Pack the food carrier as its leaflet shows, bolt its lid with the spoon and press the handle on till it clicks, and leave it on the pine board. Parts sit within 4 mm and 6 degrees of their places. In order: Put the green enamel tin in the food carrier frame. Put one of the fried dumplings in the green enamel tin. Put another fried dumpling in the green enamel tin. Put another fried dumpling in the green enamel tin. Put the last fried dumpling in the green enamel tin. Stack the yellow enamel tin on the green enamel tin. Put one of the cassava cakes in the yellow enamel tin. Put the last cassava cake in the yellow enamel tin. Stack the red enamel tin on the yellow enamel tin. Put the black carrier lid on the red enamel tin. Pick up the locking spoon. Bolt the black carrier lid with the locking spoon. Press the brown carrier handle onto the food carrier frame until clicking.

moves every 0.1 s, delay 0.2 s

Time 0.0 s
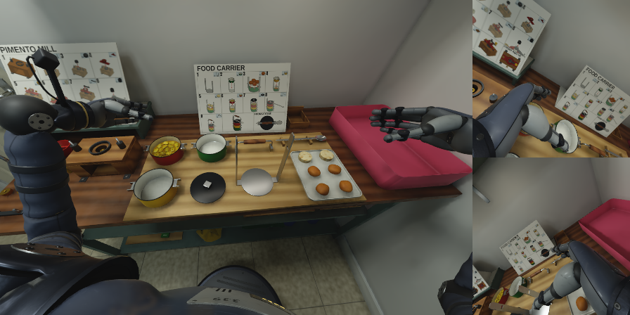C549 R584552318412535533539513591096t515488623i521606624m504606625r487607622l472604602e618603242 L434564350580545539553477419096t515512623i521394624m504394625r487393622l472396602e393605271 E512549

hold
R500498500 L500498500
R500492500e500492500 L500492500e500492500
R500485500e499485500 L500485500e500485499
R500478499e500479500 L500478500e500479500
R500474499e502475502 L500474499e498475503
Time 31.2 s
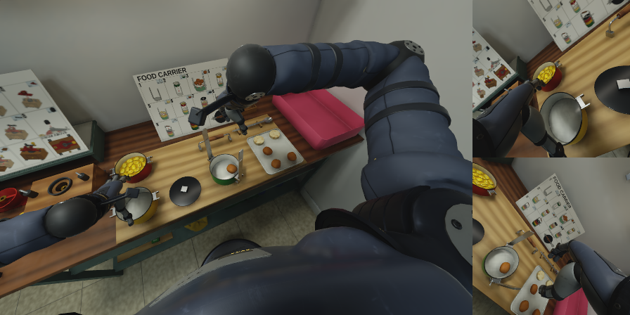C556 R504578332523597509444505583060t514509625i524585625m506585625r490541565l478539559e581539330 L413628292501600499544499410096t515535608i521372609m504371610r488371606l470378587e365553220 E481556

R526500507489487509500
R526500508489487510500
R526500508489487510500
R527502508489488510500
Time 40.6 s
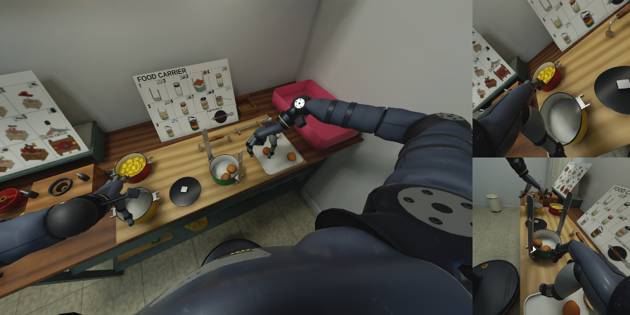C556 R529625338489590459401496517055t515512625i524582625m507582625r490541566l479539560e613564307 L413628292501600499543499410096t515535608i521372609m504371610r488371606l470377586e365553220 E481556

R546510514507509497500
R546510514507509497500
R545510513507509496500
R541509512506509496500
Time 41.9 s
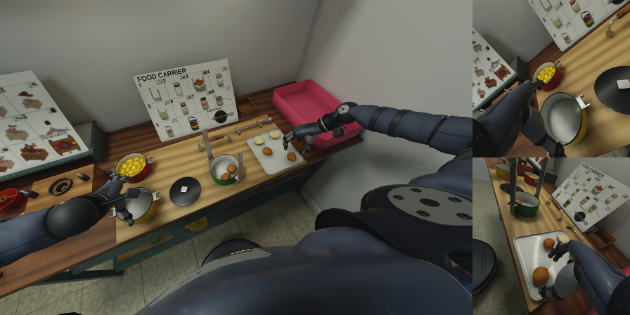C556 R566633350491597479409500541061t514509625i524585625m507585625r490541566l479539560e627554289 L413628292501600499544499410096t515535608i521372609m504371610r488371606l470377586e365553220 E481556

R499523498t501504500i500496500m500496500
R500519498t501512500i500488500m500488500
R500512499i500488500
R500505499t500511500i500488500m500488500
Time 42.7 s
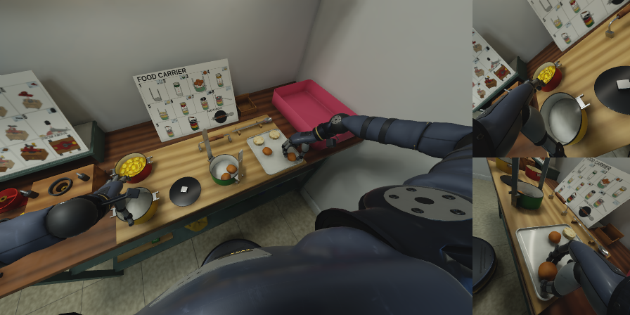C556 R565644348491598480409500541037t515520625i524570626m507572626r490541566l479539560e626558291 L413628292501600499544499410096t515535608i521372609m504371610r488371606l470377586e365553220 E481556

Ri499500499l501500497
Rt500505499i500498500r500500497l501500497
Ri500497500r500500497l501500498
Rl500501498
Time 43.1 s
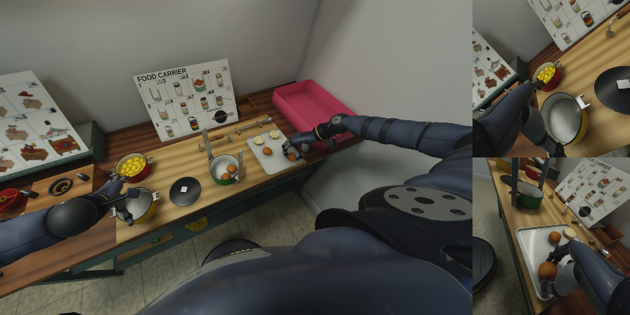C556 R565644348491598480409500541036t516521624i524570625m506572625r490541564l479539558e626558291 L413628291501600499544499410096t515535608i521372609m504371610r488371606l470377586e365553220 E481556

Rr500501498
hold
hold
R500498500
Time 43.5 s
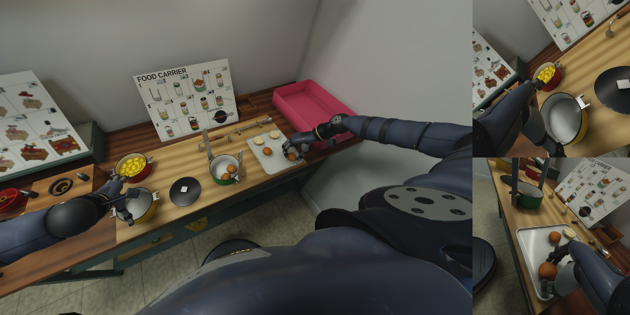C556 R565644348491598480409500541035t515521624i524570626m506571625r490541561l479540555e626558291 L413628292501600499544499410096t515535608i521372609m504371610r488371606l470377586e365553220 E481556

R500494500
R498485500500501500500t500505499m500497499l500500499
R494477499500503500500
R487467496500506500500
R480460494500508500500
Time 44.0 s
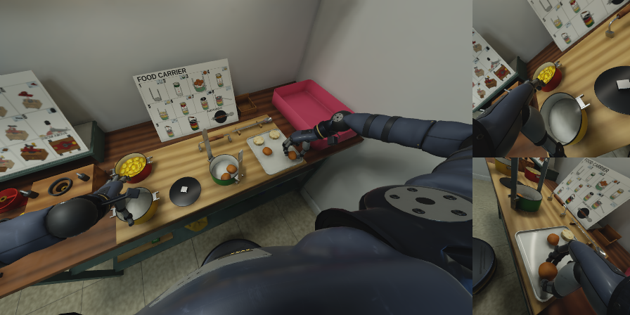C556 R565639348491598480409500542034t515521624i524569626m506571625r490541561l479540555e626557290 L413628291501600499544499410096t515535608i521372609m504371610r488371606l470377586e365553220 E481556

R474456493500511500500i500497499r500500499
R470456492500513501500m500497499
R469455492500513501500t500506499m500496499l500501499
R469455492499513500500r499501499
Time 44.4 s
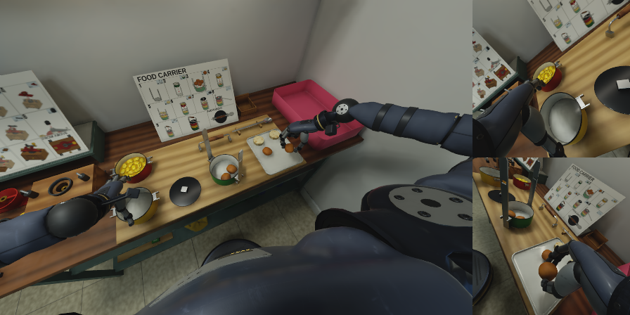C556 R555623346488598482416500554034t515521624i524569625m506571625r490541560l479540554e629551286 L413628292501600499544499410096t515535608i521372609m504371610r488371606l470377586e365553220 E481556

R469455492499514500500r499501498
R468456491499514501500t501506500
R467460491499514501500
R466465491499515500500e490504521 Le499500500
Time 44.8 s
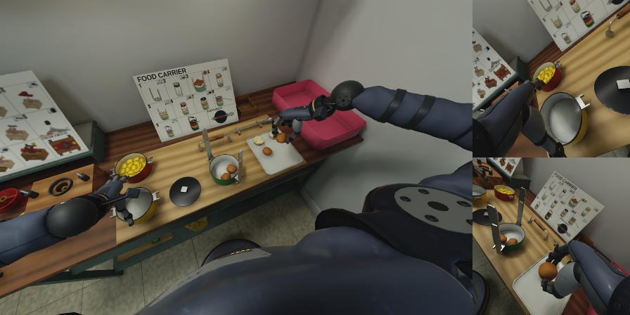C556 R542603343485598484428500570033t515521624i524568625m506570625r490542559l478541553e630549285 L413628292501600499544499410096t515535608i521372609m504371610r488371606l470377586e365553220 E481556

R462476490499516500500e484505531
R459487490500518500500
R457496489500519500500
R456498488500519501500
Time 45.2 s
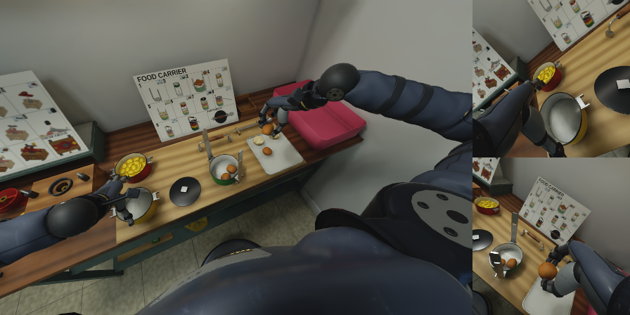C556 R527590339482598488445500584032t515522625i524568625m506570625r490542558l478541553e625550293 L413628292501600499544499410096t515535608i521372609m504371610r488371606l470377586e365553220 E481556

R455500488499519501500
R456500488499519500500
R456500488500519500500
R456500488500519500500e425505539
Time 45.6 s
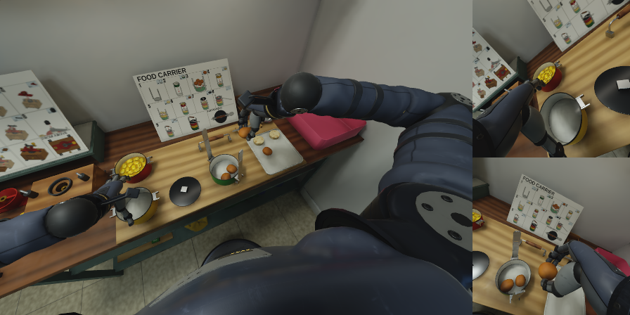C556 R508590334478597493471500596032t515522625i524568625m506570625r490542558l478541553e609555313 L413628292500600499544499410096t515535608i521372609m504371610r488371606l470377586e365553220 E481556

R458504488500518500500e428503531
R463510489500516500500e436500521
R474523492500512500500e456501511
R485535496500507500500e476509503
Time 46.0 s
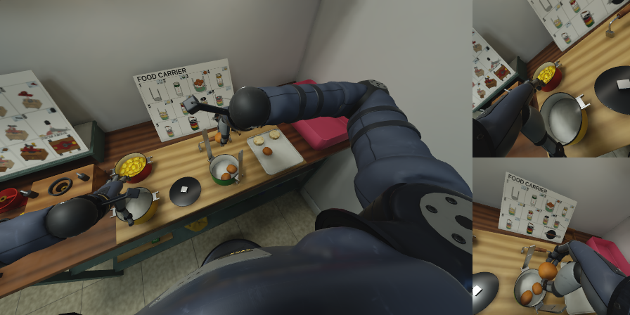C556 R490591329477597499497500600032t515522625i524568625m506570625r490542558l478541553e580558330 L413628291501600499544499410096t515535608i521372609m504371610r488371606l470377586e365552220 E481556

R494546498500503500500
R499552499t500507499i499496500
R501552500
R501549500e504522493
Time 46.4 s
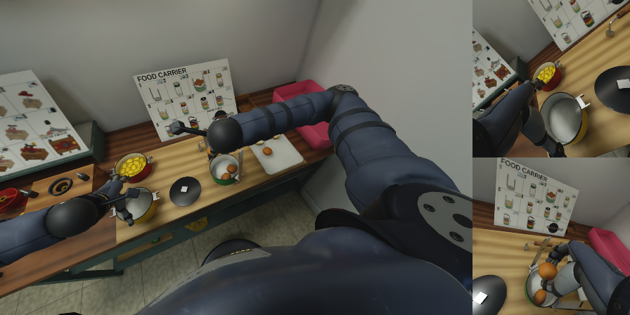C556 R483607328478597502507500600032t515522625i524568625m506570625r490542558l478541553e567563333 L413628292501600499544499410096t515535608i521372609m504371610r488371606l470377586e365553220 E481556

R501537500
R500524499
R500511500
R500503500
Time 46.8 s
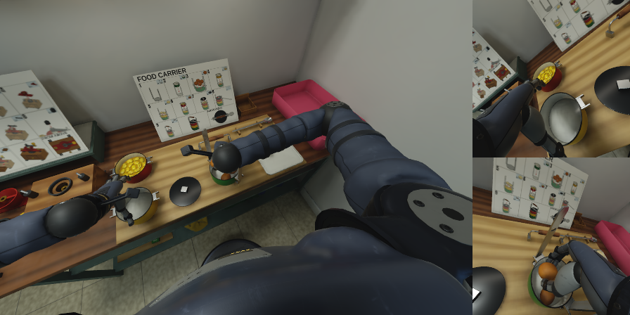C556 R484626328478597502507500600032t515522625i523568626m506569625r490542558l478541553e569573330 L413628292501600499544499410096t515535608i521372609m504371610r488371606l470377586e365553220 E481556

hold
hold
R500506499
R500512499
R499520500
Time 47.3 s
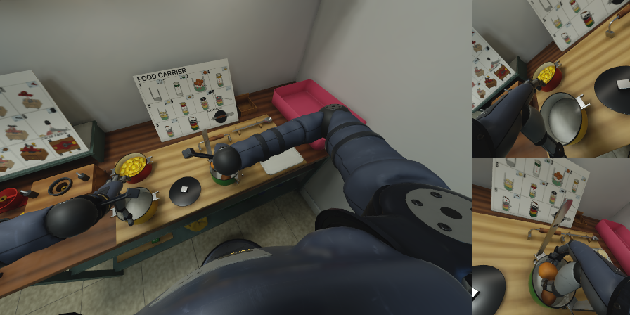C556 R484627328477597502507500600031t515522625i523568626m506569625r490542558l478541553e569575329 L413628292501600499544499410096t515535608i521372609m504371610r488371606l470377586e365553220 E481556

R499524500e497509497
R498524499
R498520500500500500500t500505499i500498499
R498514500t500502500i500499500m500499500
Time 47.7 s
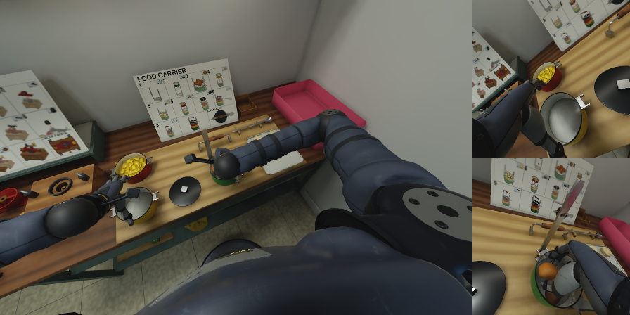C556 R483635328478597501507500600031t515522625i523568626m506569625r490542558l478541553e568578328 L413628292501600499543499410096t515535608i521372609m504371610r488371606l470377586e365553220 E481556

R499508500t500499500i500501500m500501500
Rt500498500i500502500m500502500
Rt500497500i500504500m500504500
Rt500497500
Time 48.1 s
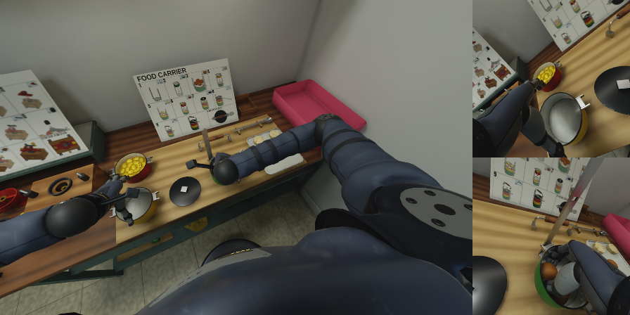C556 R483641328478597501507500600033t515522625i524568626m506570625r490542558l478541553e567581327 L413628292501600499544499410096t515535608i521372609m504371610r488371606l470377586e365553220 E481556

R500500499t500497500
Rt501496500m500499500
Rm500499500
Rt501496500
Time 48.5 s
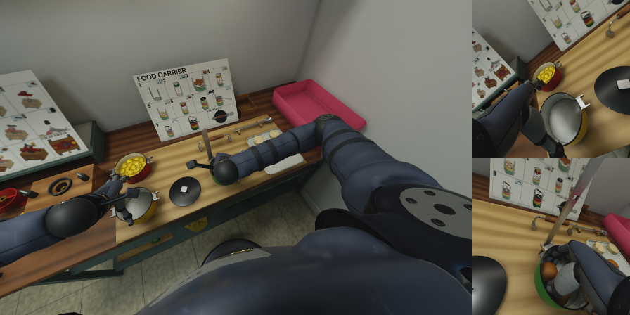C556 R483642328478597501507500600038t515520625i524572626m506574625r490542558l478541553e567581327 L413628291501600499544499410096t515535608i521372609m504371610r488371606l470377586e365553220 E481556

Rt500496500
R500499498t500495500
R500496498
R500491498
R501481498
R502470498e502485506
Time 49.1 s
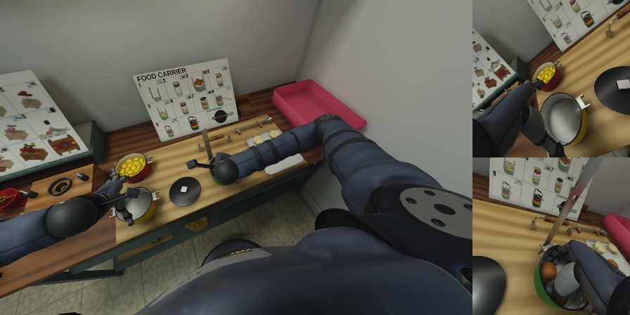C556 R483641328478597501507500600039t515519624i524572626m506573625r490542558l478541553e568581326 L413628291501600499544499410096t515535608i521372609m504371610r488371606l470377586e365553220 E481556

R503461499t501496500e502478508
R503455500t500502500i500502500r500499502l500500502
R502451501t500504500m500501500r500498503l500500503
R501449501t500502500i500504500m500503500r500499503l501498505
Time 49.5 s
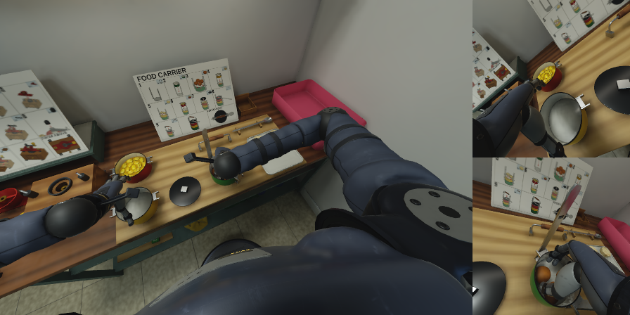C556 R484630328477597502507500600043t515515625i524572626m506573625r490542558l478541553e569575329 L413628292501600499544499410096t515535608i521372609m504371610r488371606l470377586e365553220 E481556

R500448500l501498503e494473507
R500448499t500497500i500504500m500505500r500500502l501499503e494471507
R502453501500498499500r500500502e498468505
R506461503501496498500t500497500i500503500m500504500r500500502e505463503
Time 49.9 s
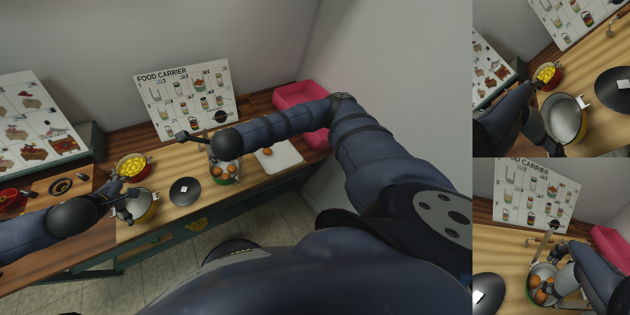C556 R484608328477597502507500600043t515517625i524576626m506575625r490541562l479539558e568566332 L413628291501600499544499410096t515535608i521372609m504371610r488371606l470377586e365553220 E481556

R512474506503492496500t500497500i500503500m500503500r500500502e517470500
R518486508505488495500t500497500i500503500m500503500r500500502e526482495
R523494510506486495500t500496500i500504500m500503500e536491491
R525498511507485495500m500503500e538494487
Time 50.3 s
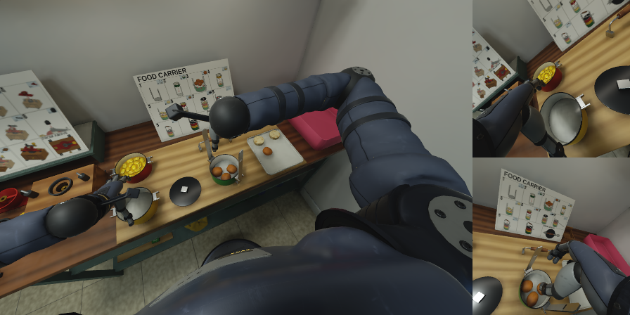C556 R487592329480598503501498600051t515514625i524579626m506580625r490541564l479539559e571552333 L413628292501600499544499410096t515535608i521372609m504371610r488371606l470377586e365553220 E481556

R525500512507485494500t500496500i500504500m500504500
R525500512507485494500
R525500511506484494500
R525500511506484494500
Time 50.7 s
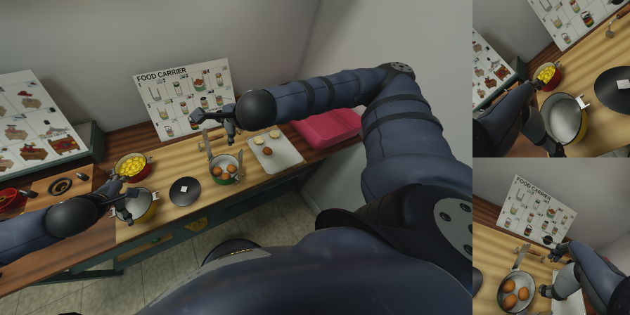C556 R497590334487599509479489597058t515510625i524584626m506584625r490541565l479539559e586548328 L413628292501600499543499410096t515535608i521372609m504371610r488371606l470377586e365553220 E481556

R525500511507485494500
R525501511507485494500
R525506511507484494500
R525512511506485494500
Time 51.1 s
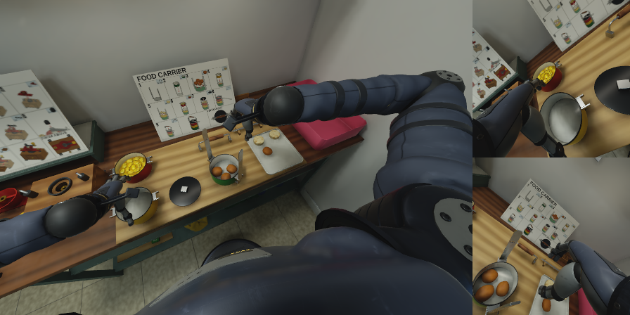C556 R508590339494599516456483588062t515509625i524585626m506585625r490541565l479539559e603548319 L413628292501600499544499410096t515535608i521372609m504371610r488371606l470377586e365553220 E481556

R524523510506485495500
R523534510506485495500
R524542510506486495500
R523545510507486495500
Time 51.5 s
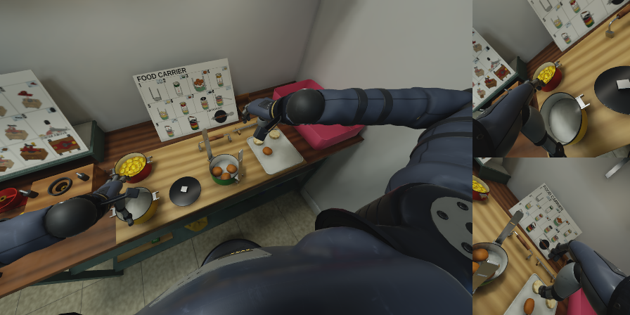C556 R519595344498597524435480574062t515508625i524585626m506585625r490541565l479539559e616550306 L413628292501600499544499410096t515535608i521372609m504371610r488371606l470377586e365553220 E481556

R523546510507486495500
R523545510506486495500e508501488
R522543510506487495500
R521540509506488495500
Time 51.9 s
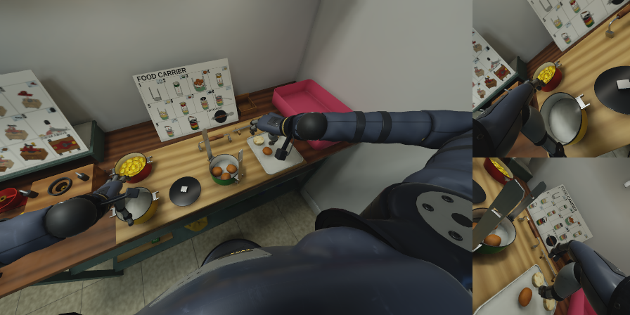C556 R529614349499594533420480556062t515508625i524585626m506585625r490541565l479539559e623553297 L413628292501600499544499410096t515535608i521372609m504371610r488371606l470377586e365553220 E481556

R516532506504490496500
R510520504502494498500
R504509502501497499500
R501503500
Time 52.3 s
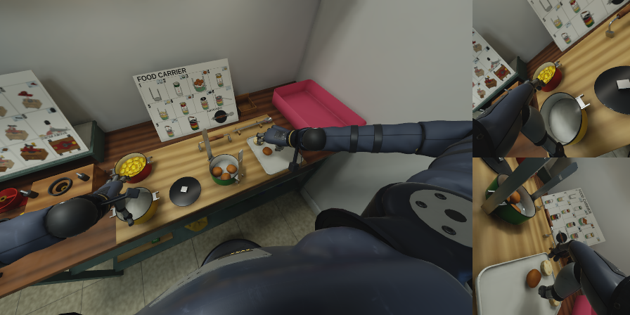C556 R537631353499591540410482539062t515508625i524585626m506585625r490541565l479539559e624555294 L413628291501600499544499410096t515535608i521372609m504371610r488371606l470377586e365553220 E481556

hold
hold
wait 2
R500505502
R500511503
